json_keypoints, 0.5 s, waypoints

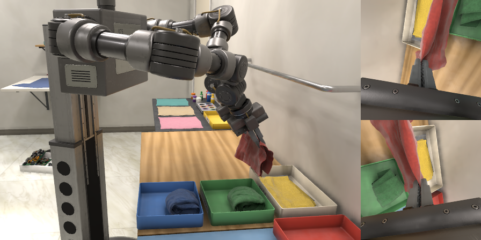R 619 -79 203, 46 28 -84, 78 34 53, 4. L 564 47 203, 52 13 -84, -78 -34 -53, 3. Base. Camera 631 -1024 537, -27 92 -28, 96 29 1
{"right": {"points": [564.4, -112.9, 304.2, 609.8, -83.2, 196.5, 628.3, -75.2, 209.1]}, "left": {"points": [501.4, 31.2, 304.1, 554.8, 42.8, 196.6, 572.8, 50.6, 208.9]}, "base": [0.0, 0.0, 0.000]}

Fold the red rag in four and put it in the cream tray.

{"right": {"points": [616.5, -123.5, 296.3, 672.8, -88.4, 195.7, 689.2, -81.4, 209.8]}, "left": {"points": [553.0, 20.6, 296.0, 617.8, 37.8, 195.9, 632.2, 44.0, 208.3]}}
